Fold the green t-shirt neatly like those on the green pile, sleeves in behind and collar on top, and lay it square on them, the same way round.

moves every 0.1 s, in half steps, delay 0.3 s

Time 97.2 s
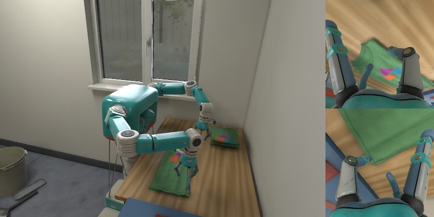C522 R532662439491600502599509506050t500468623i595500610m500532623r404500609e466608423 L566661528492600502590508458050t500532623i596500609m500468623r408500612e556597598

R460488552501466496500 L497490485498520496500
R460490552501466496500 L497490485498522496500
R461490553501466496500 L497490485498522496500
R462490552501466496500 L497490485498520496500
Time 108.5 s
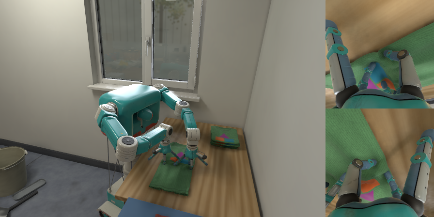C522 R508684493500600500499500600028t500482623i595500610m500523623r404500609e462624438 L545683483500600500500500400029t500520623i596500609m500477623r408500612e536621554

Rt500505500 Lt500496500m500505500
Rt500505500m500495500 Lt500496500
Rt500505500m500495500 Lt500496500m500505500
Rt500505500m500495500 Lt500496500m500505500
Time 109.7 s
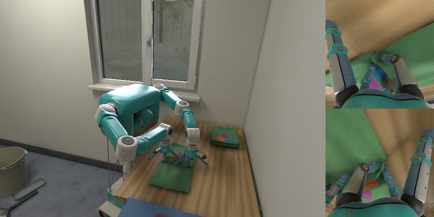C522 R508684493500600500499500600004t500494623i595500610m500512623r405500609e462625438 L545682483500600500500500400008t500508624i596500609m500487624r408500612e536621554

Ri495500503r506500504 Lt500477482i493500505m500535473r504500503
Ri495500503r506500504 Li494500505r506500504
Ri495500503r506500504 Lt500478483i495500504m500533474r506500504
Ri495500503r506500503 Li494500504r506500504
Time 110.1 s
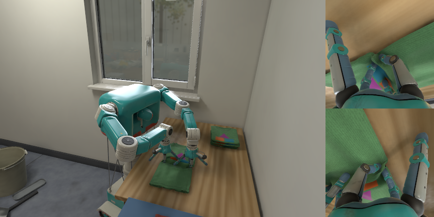C522 R508684493500600500499500600003t500495622i588500615m500512622r411500614e462625438 L545683483500600500500500400004t500506623i594500610m500489624r407500612e536621554

Ri495500503r506500503 Lr506500504
Lr506500503
Rr505500502 Li496500502r505500503
Li495500503r504500502
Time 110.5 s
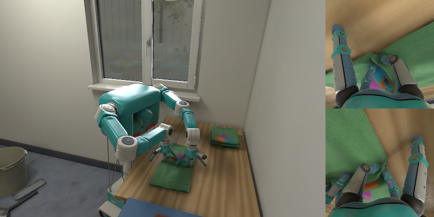C522 R508684493500600500499500600003t500495622i582500619m500512622r419500619e462625438 L545683483500600500500500400003t500505623i586500617m500489623r415500617e536621554

Li495500503r504500502
Li495500502r503500501
Li498500501
Li498500501r502500501
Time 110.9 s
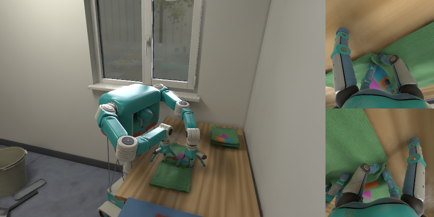C522 R508684493500600500499500600003t500495622i579500621m500512622r423500621e462625438 L545683483500600500500500400003t500505623i582500619m500489623r420500620e536621554

Li498500501
hold
hold
hold
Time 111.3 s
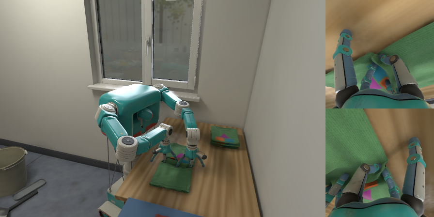C522 R508684493500600500499500600003t500495622i579500621m500512622r424500621e462625438 L545683483500600500500500400003t500505623i576500622m500489623r424500622e536621554

hold
hold
R498502499
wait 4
R497498500 L499496502
R497494500 L499492502
R499492502 L499490502
R499488502 L499486502
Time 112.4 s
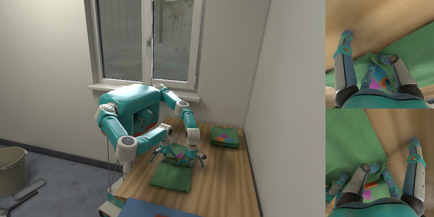C522 R508684493500600500499500600002t500495622i579500621m500512622r424500621e462625438 L545683483500600500500500400003t500505623i576500622m500489623r424500622e536621554

R499486502 L499484502
R499484502 L499484502
R499482502 L500484503
R499480502 L500482503
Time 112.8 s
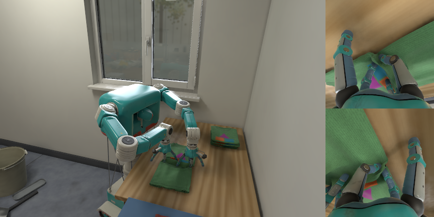C522 R508682493500600500499500600002t500495622i579500621m500511622r424500621e462624438 L545681483500600500500500400003t500506623i576500622m500489623r424500622e537620555

R497478503 L499478502
R497478503 L499476502
R499476502 L499474502
R500472503 L500472503
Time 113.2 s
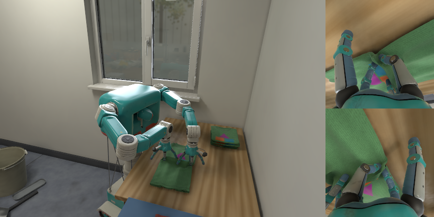C522 R508679493500600500499500600002t500495622i579500621m500511622r424500621e462622437 L545678483500600500500500400003t500506623i576500622m500489623r424500622e538619555

R499466504 L500468503
R499464504 L499464504
R499462504 L497460503
R499456504 L499456504498498499500
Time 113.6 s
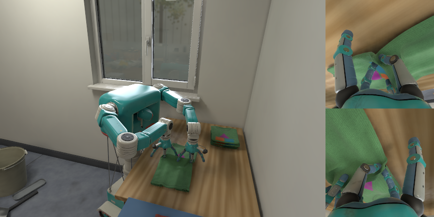C522 R508673493500600500499500600002t500495622i579500621m500511622r424500621e463618437 L545672483500600500500500400003t500506623i576500622m500489623r424500622e540615556

R497452503500500497500 L499452504497496497500
R499448504501500496500 L499448504497496497500
R499446504501500496500 L499444504495494496500
R499444504499500494500 L501444506495494493500
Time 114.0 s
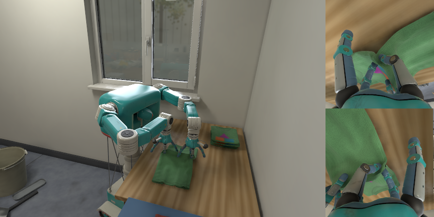C522 R508666494500600500499500600002t500495622i579500621m500511622r424500621e463615437 L545665484501600499501499400002t500506623i576500622m500489623r424500622e541611557

R501442506499500494500 L499440507495494493500
R501440506501500493500 L499438507494492495500
R501440506501500493500 L499440504494494495500
R498442506499500494500 L501442506495494493500
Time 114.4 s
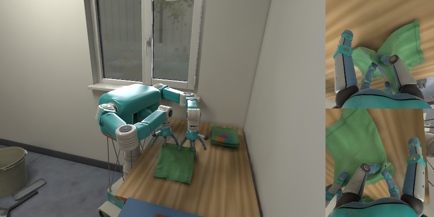C522 R508654495504600500499500600002t500495622i579500621m500511622r424500621e463608437 L546653485504600496505496400002t500506623i576500622m500490623r424500622e544605559

R498442506499500494500e496464502 L499442507495494493500
R501444506501500493500e495462503 L499444507494496495500
R501448506501500493500e496468505 L498448506494496495500
R501450506499500494500e497474503 L501448506492496494500
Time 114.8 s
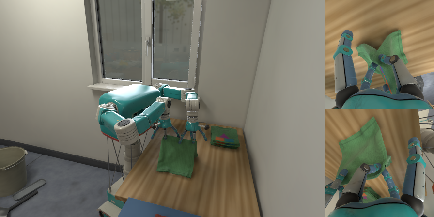C522 R508642496509600501500499600002t500495622i579500621m500511622r424500621e463601438 L546641486509599492509492401002t500506623i576500622m500490623r424500622e546598562

R499452504499500494500 L499452507495498493500
R499456507501500493500 L499454507495496493500
R499458507501500493500 L499458504494496495500
R499460504499500494500 L499458504494498495500
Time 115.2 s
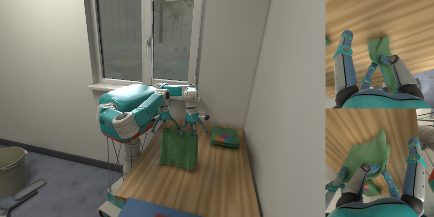C522 R509629497514599501500499600002t500495622i579500621m500511622r424500621e462592439 L546628487515598487512485402002t500506623i576500622m500490623r424500622e547590565

R499462504499500494500 L501462506495498496500
R498466506501500496500 L499466507495498496500
R499468504501500496500 L498468506495498496500m500532475
R499470504499500494500 L499470504497498495500
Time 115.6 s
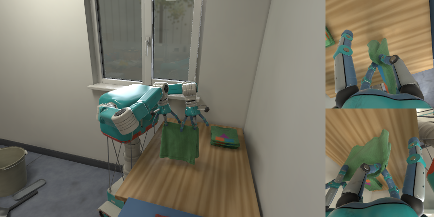C522 R509621498519598501500499600002t500495622i579500621m500511622r424500621e461589440 L546620488518597484513482403002t500506623i576500622m500490623r424500622e547586566

R499474504499500494500 L499472504497498495500
R499476504501500496500 L499474504495498496500
R499478504501500496500 L500478503
R499480504 L499480502497500497500
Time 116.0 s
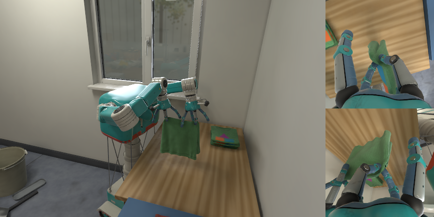C522 R509615499522597501500499600002t500495622i579500621m500511622r424500621e461586440 L547614489522596481514478403002t500506623i576500622m500490623r424500622e547582568

R499482502500500497500 L497482503
R497482503500500497500 L499482504497500497500
R497484503500500497500 L497484503
R499486502500500497500 L497486503497498497500
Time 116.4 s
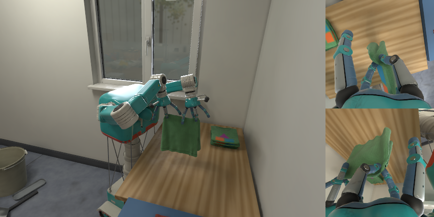C522 R510610499525597502500498600002t500495622i579500621m500511622r424500621e461584441 L547609489524595479514475404002t500506623i576500622m500490623r424500622e546580569

R499490502 L499490502
hold
hold
hold
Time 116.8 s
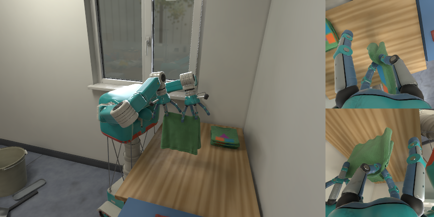C522 R510607500527596502500498600002t500495622i579500621m500511622r424500621e460582442 L547606490526594477514473405002t500506623i576500622m500490623r424500622e546578570

hold
hold
hold
hold
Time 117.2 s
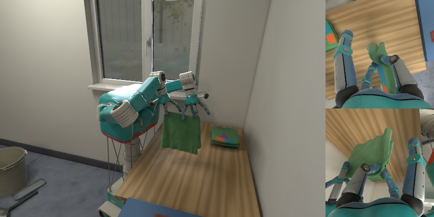C522 R510607500527596502500498600002t500495622i579500621m500511622r424500621e460582442 L547606490526594477514473405002t500506623i576500622m500490623r424500622e546578569

hold
hold
B494500500
B481500500
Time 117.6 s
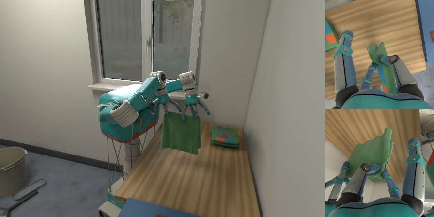C522 R510607500527596502500498600002t500495622i579500621m500511622r424500621e460582442 L547606490526594477514473405002t500506623i576500622m500490623r424500622e546578569

B467500500
B456500499
B452500499
B454500499
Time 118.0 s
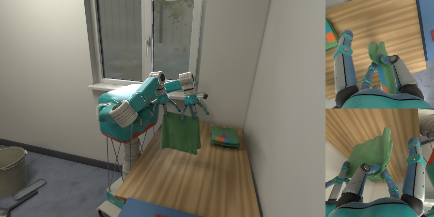C522 R507607501527596502500498600002t500495622i579500621m500511622r424500621e457582444 L545607491526594478515474405002t500506623i576500622m500490623r424500622e543578572

B463500499
B477500499
B491500501
B498500509
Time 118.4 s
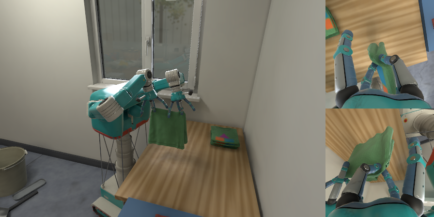C522 R489607513527596502500498600002t500495622i579500621m500511622r424500621e440582454 L527606503526594477514473405002t500506623i576500622m500490623r424500622e526578582

B499500522
R496496505 L496494505 B500500537
B501502547
L502498501 B501503556
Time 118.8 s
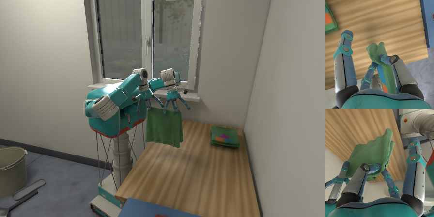C522 R485607516527596502499498600002t500495622i579500621m500511622r424500621e436582457 L523606506526594478515473405002t500506623i576500622m500490623r424500622e521578586

R503500500 L504500501 B501504565
R500498503 B501506569
B500509569
B500512571
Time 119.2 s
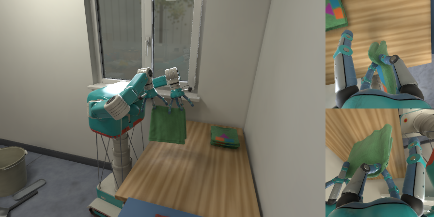C522 R493607524527596506486498599002t500495622i579500621m500511622r424500621e452582459 L531606519529594481527473408002t500506623i576500622m500490623r424500622e520578598

R499498502500498500500 L500498500 B500514572
Rt500521484 L500498503 B500517569
B500520565
B500522559
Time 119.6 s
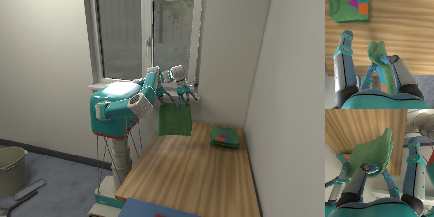C522 R504607538525596511464498593002t500495622i579500621m500511622r424500621e479582466 L542606542532594488547473416002t500506623i576500622m500490623r424500622e514578617

B501525552
B502527546
L500498500 B503529535
B504530525
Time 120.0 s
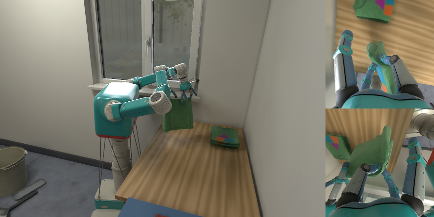C522 R511607554522596516446498584002t500496622i579500621m500511622r424500621e501582478 L548606565534594495563473427002t500506623i576500622m500490623r424500622e505578632

B504531510
R498496499 L498496499 B507532493
R495496496501502498500 B513532479
R500498500 L500498500 B520532452
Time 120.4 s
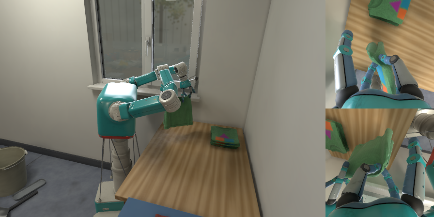C522 R514607563520596519436498577002t500496622i579500621m500511622r424500621e512582486 L549606578534594499571473435002t500506623i576500622m500490623r424500622e499578640

L504500495 B526531430
R499498494 B531529416
L500498497 B535526408
R498498499 L500498500500502500500 B537523403
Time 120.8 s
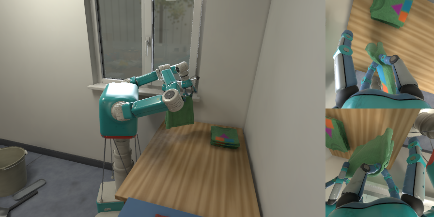C522 R518607563521596518438498578002t500496622i579500621m500511622r424500621e516582486 L553606578535594498570473434002t500506623i576500622m500490623r424500622e504578640

B537520402
L497496497 B535518407
B532515417
R500496500 B527513428
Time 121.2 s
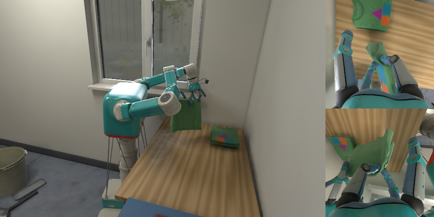C522 R526607548524596515453498588002t500496622i579500621m500511622r424500621e510582473 L564606556533594492557473422002t500506623i576500622m500490623r424500622e526578626

B521511441
L496496502 B513510457
L495496503
R493496505
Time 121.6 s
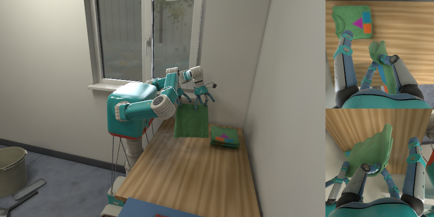C522 R531607533526596510469498595002t500495622i579500621m500511622r424500621e502582462 L570606534531594486542473413002t500506623i576500622m500490623r424500622e544578610

L501496506500498500500
L502498501
hold
hold
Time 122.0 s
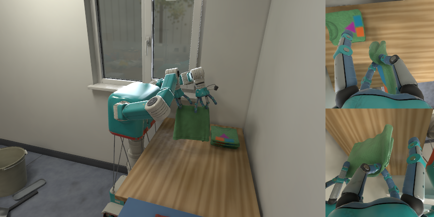C522 R530607528527596508476498597002t500495622i579500621m500511622r424500621e496582459 L569606527531594484536473411002t500506623i576500622m500490623r424500622e550578604

hold
hold
B500500500
hold
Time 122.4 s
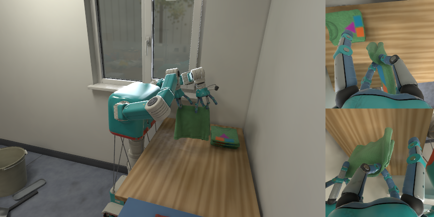C522 R530607527526596508476498597002t500495622i579500621m500511622r424500621e496582459 L569606526530594484536473411002t500506623i576500622m500490623r424500622e550578603

hold
hold
hold
hold
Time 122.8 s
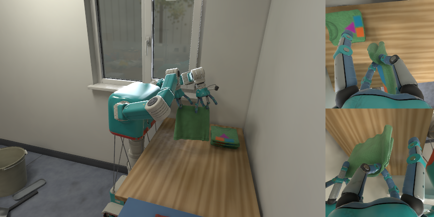C522 R531607527526596508476498597002t500495622i579500621m500511622r424500621e496582459 L569606526530594484536473411002t500506623i576500622m500490623r424500622e550578603

hold
hold
hold
hold
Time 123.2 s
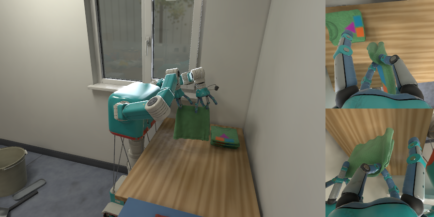C522 R531607527526596508476498597002t500495622i579500621m500511622r424500621e496582459 L569606526530594484536473411002t500506623i576500622m500490623r424500622e550578603

hold
hold
hold
hold
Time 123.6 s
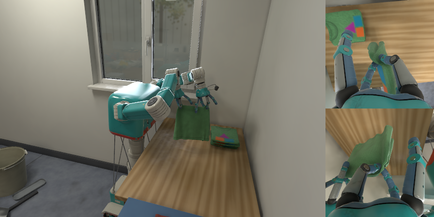C522 R531607527526596508476498597002t500495622i579500621m500511622r424500621e496582459 L569606526530594484536473411002t500506623i576500622m500490623r424500622e550578603

hold
hold
hold
hold
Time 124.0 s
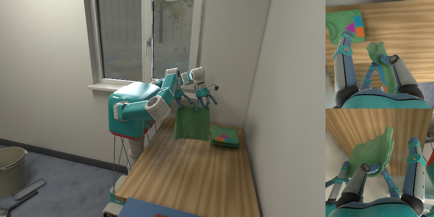C522 R531607527526596508476498597002t500495622i579500621m500511622r424500621e496582459 L569606526530594484536473411002t500506623i576500622m500490623r424500622e550578603

hold
hold
hold
hold
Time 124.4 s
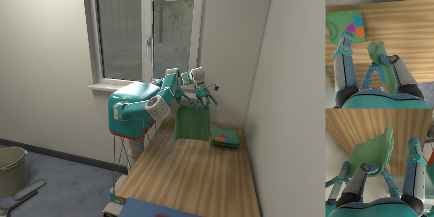C522 R531607527526596508476498597002t500495622i579500621m500511622r424500621e496582459 L569606526530594484536473411002t500506623i576500622m500490623r424500622e550578603

R505498504 L503496503
R511498506 L510496503
R513496506501500498500 L515498504
R513496506 L515498504501502498500
R515498507501498498500 L516498506
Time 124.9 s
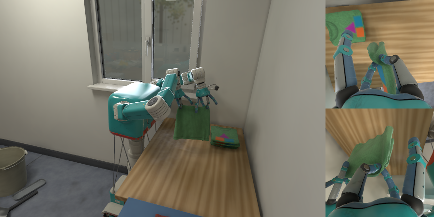C522 R531607528526596508476498597002t500495622i579500621m500511622r424500621e496582459 L570606526530594484536473411002t500506623i576500622m500490623r424500622e550578603

R518498507 L516496506
R519498508501500498500 L519498505
R521496509 L521498507501502498500
R522496511503498497500 L522498508
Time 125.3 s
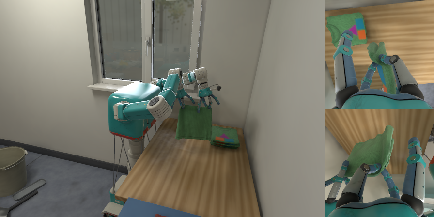C522 R536607529527596509476497597002t500495622i579500621m500511622r424500621e499583461 L574606527531594484535474410002t500506623i576500622m500490623r424500622e551579604

R524496512504498498500 L524496509501502498500
R525498513504500498500 L526496509501502498500
R528498513504500495500 L528498510501502498500
R531498515504498495500 L531498513501502498500
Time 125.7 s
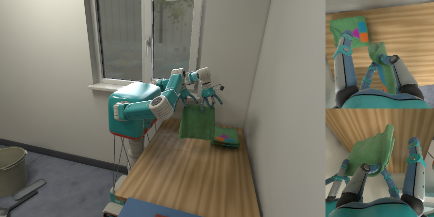C522 R541607531528595511475496597002t500495622i579500621m500511622r424500621e500583463 L579606529531594485534474410002t500506623i576500622m500490623r424500622e551579604

R534498518505498497500 L533498514503502497500
R536498519507498495500 L536498516503502497500
R536498522507498495500 L537498518503502497500
R538498526508498494500 L540498520503502497500
